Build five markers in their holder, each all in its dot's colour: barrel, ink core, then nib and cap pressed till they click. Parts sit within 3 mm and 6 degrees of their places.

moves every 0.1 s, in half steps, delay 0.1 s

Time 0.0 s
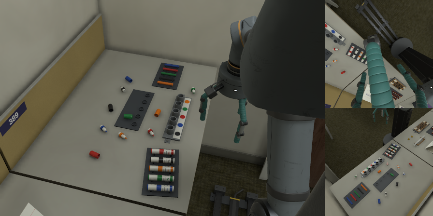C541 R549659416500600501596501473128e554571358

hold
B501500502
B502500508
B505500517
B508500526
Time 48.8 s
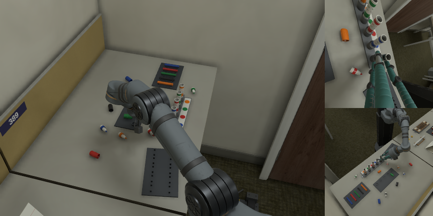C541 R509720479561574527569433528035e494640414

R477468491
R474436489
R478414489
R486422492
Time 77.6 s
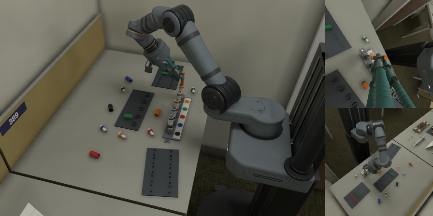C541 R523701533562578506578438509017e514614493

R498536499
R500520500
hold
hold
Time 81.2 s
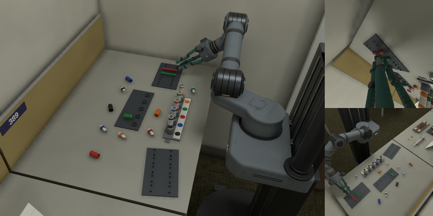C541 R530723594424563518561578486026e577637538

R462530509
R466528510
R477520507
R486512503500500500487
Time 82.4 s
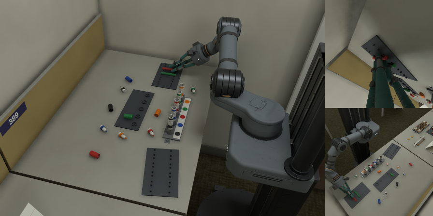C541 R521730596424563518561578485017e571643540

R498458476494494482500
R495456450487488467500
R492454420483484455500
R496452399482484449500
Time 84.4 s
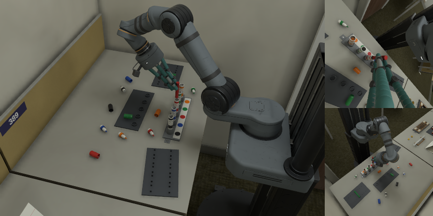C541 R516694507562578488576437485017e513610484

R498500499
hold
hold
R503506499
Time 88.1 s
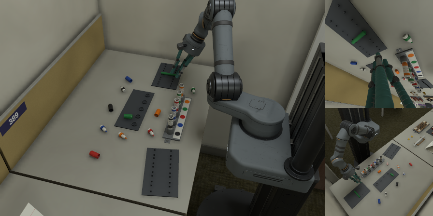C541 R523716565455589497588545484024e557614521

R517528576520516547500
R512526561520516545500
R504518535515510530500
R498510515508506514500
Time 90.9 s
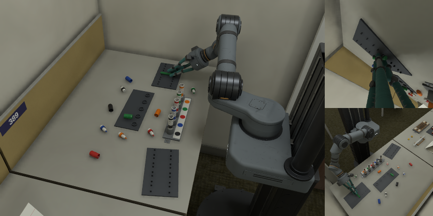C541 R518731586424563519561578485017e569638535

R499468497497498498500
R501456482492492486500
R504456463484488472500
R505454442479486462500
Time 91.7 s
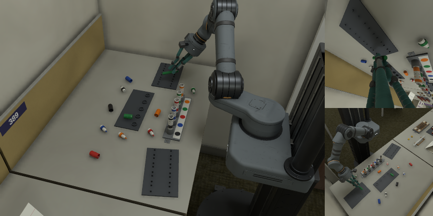C541 R519715570449586498585550482017e558616524

R505454414478496444500
R503456413481500442500
R502458415484504441500
R502460415488508439500
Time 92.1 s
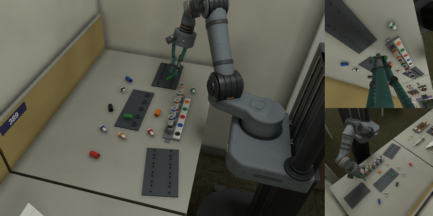C541 R519705552485597483597512479017e546607513

R501462417491510438500
R502466415494510436500
R503470418498510438500
R503478429501510440500
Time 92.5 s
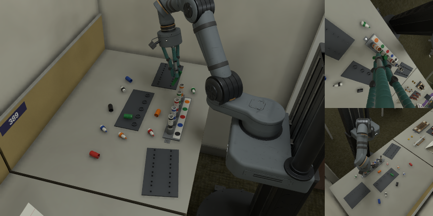C541 R519697533526594476591468474017e531608505

R504486444502510447500
R504496467501508463500
R503504488500504484500
R502504497
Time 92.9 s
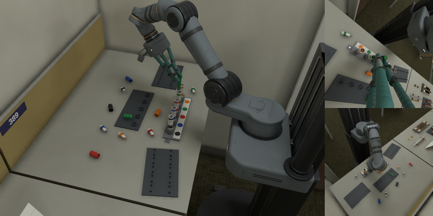C541 R520694522556579474572439467017e518614502

R501502498500500500500
hold
hold
hold
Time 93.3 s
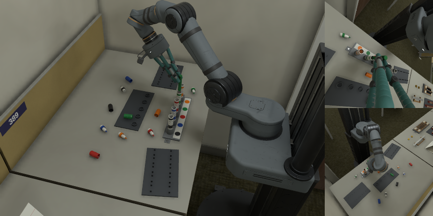C541 R520694521557578474571437467017e517615502

hold
hold
R502500501
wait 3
R500506500
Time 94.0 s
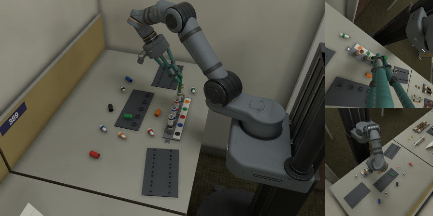C541 R520694521557578474571437467017e517615502

R500512500
R500522500
R500530500
R500540500
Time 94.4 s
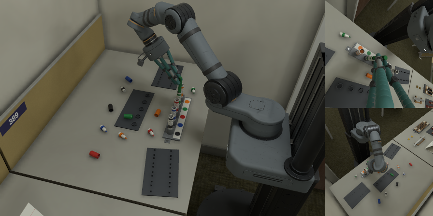C541 R520698521557578474571437467017e517616503

R499546502
R499544502
R499536502
R500520500
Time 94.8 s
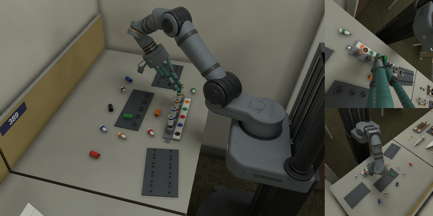C541 R520707521557578473570437467017e514620504

hold
hold
hold
R498500499500500500510
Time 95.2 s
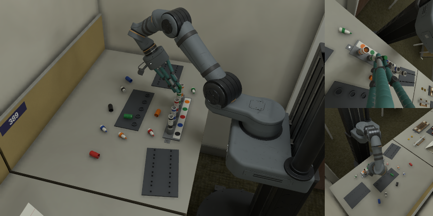C541 R520709521557578474571438467017e514621505

hold
R500500500
hold
R499498502
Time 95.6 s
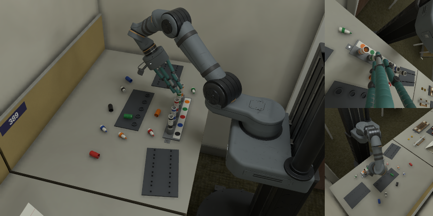C541 R520709521557578474571438467027e514621505

R491486504
R480476509499496502500
R468482514491476511500
R457494514483454520500
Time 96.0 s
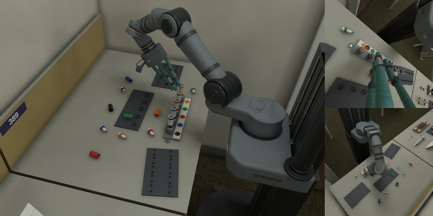C541 R517705523556579475573438470027e514621505

R445504518477440526500
R437510523475432529507
R435516526475428529500
R433516525475428529500
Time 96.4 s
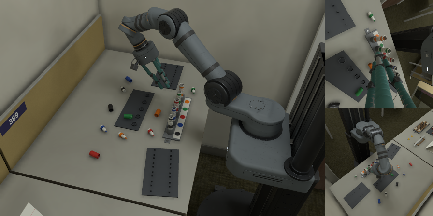C541 R505706527549586486587453517032e511621503

R432516527478428529500
R431518529479426527500
R431518529480426525500
R432518531482426526500
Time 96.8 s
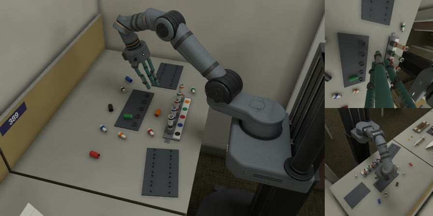C541 R491710533537593495570476567034e509623503

R434516532483424525500
R435516533486424524500
R433520534487424525500
R432522536490424524500
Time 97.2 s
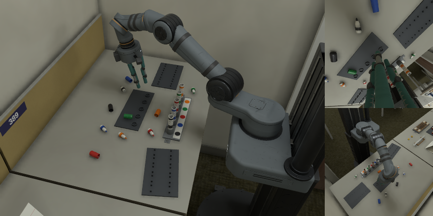C541 R476713540522598500525494597034e507628506

R433522537493424524500
R437522534493428524500
R445522532493436519500
R457520528494448513500
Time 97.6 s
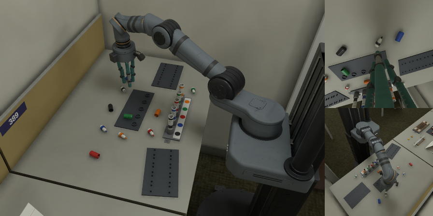C541 R463718547505600501471500596034e507635510

R475516515498468508500
R490512505500486504500
hold
hold
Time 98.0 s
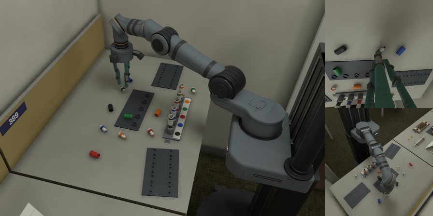C541 R459721550500600500452500588034e506644514

hold
hold
R497518498
R494538494500498500500
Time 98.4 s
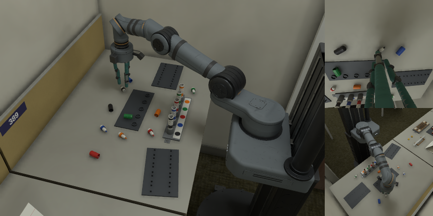C541 R458721550500600501452499588034e506644514

R496548495
R498542499
R500532500
R499518502499500502488
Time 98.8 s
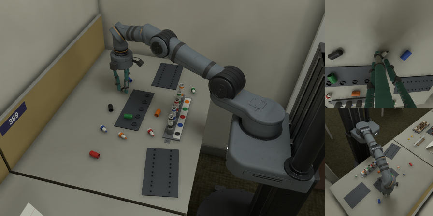C541 R458731549500600500451500587034e505647514

R499508502
hold
hold
hold
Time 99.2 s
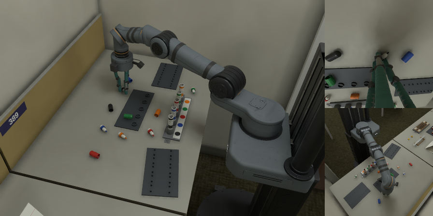C541 R458732549500600500451500587025e505649514

hold
R500498500
R500492500500502500500
R501486498500506500500
R508486491499528497500
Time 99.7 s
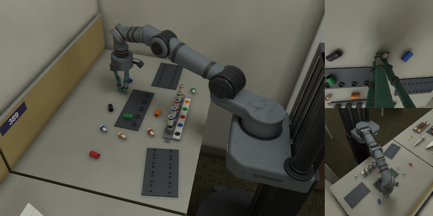C541 R458731549499600500452500588025e505648514

R518488483498550496500
R526492476499564497500
R531492472501570498500
R533494469501572498500
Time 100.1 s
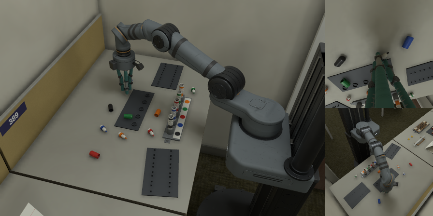C541 R462729545501600499488501599025e506640513

R535498470501572498500
R535502470500568500500
R532502475502562501500e509462473
R519504484503542499500
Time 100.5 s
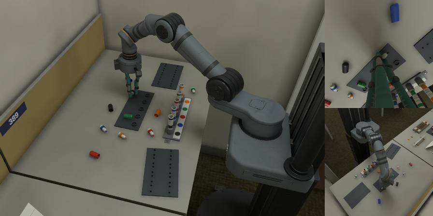C541 R469729539500600499539501592025e509628508

R506508490501520498500
R501512498
R502512504500500500509
R502508501500500500500
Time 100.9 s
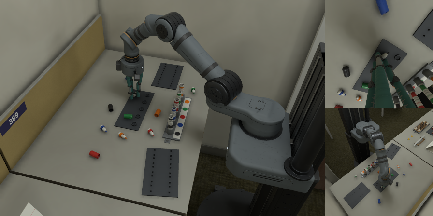C541 R470731537500600500552500586025e509626505

hold
hold
R500498500497498501500
R502494501482500510500
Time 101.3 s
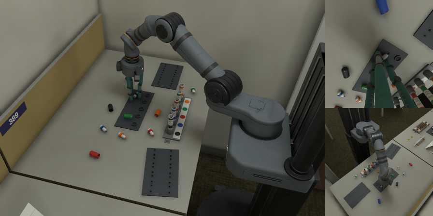C541 R471731537500600500552500586034e509626505

R501492503464500520500
R503492507453500528500
R501494505452500529500
R500496504452500529500
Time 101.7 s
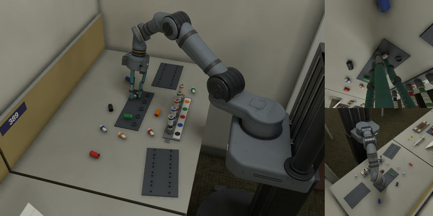C541 R471730538486596475549529582034e515630516

R501496503452500529500
R501496505452502529500
R501496505456502527500
R501498503472502518500
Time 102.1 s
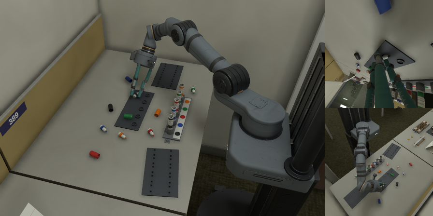C541 R472729539468577445540563566034e525646533

hold
hold
hold
hold
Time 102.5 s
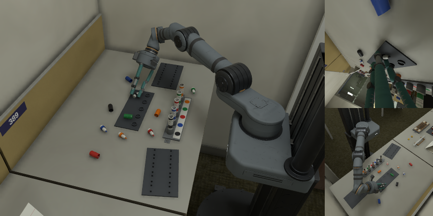C541 R472729539464571440537570561034e529655538

R503504502499510502500
R507506500500520500488
R505504499500516500500
R501500498500506500500
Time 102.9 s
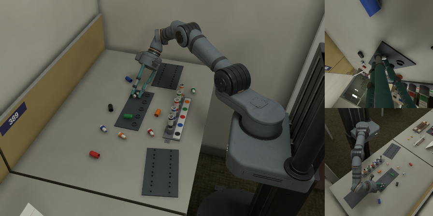C541 R473730539458571443542571557030e530650538

hold
hold
hold
hold
R500492500499500497507
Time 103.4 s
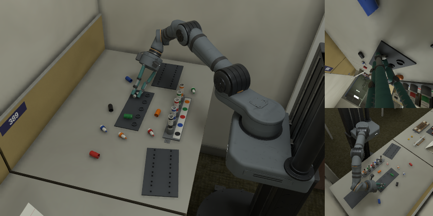C541 R473730539457571443542571556025e530648537

R502482497500502493500
R510474483501508475500
R520472463501516456500
R529470445502520443500
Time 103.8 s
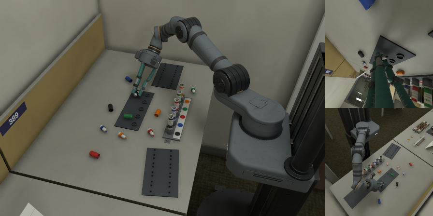C541 R474726537464575445553565554025e529643535

R538470434502522438500
R544470431505524438500
R546468427508526437500
R547470426509526438500
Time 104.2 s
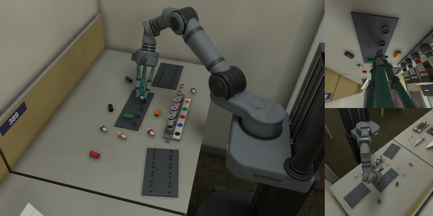C541 R482719523489587451584534542025e523627522

R548470424512528437500
R551470423515530437500
R552472422518530439500
R555472421520530440500
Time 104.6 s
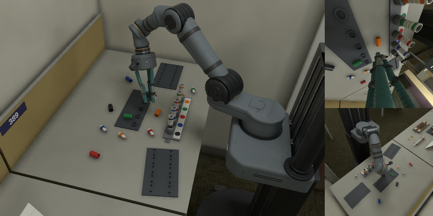C541 R492713507519589459597490523025e516617506

R554472423525530440500
R553472424527532439500
R552474426530530443500
R548480436530530446500
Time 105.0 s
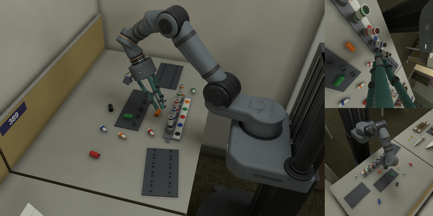C541 R503707490547582467586449495025e510613491

R540486449530526450500
R523496470520518467500
R507504488509508485500
hold
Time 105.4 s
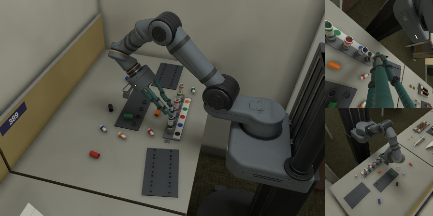C541 R510705481564571471566430472025e504615482

hold
hold
hold
R500508500503500499490
R500516500507500500500
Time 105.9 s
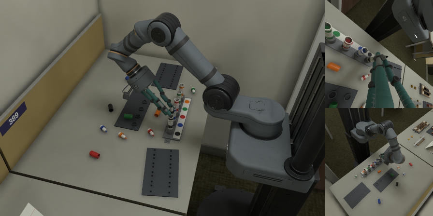C541 R510705481565571471565429471025e503616482

R499518497
R499518497
R500520500
R501520503
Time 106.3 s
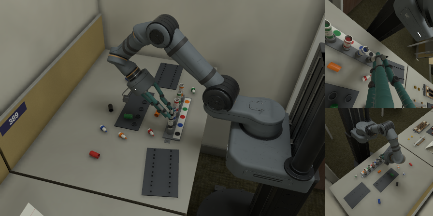C541 R510709481565571473564430469024e502618481

R499516502
R499518502
R499518502
R500518504
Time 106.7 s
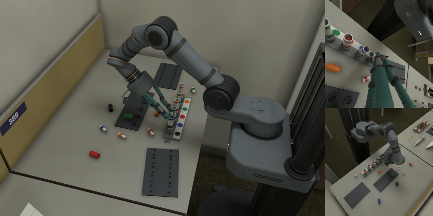C541 R510711481566570473563429469024e500620482

hold
hold
hold
R498516503501498505507
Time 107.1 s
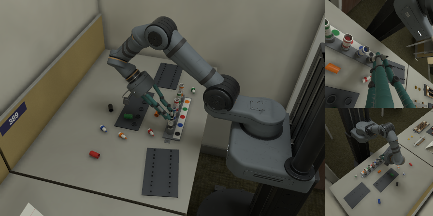C541 R510711481566570472563428469024e500620483

R499510502
R500502500502498504510
hold
R501498498
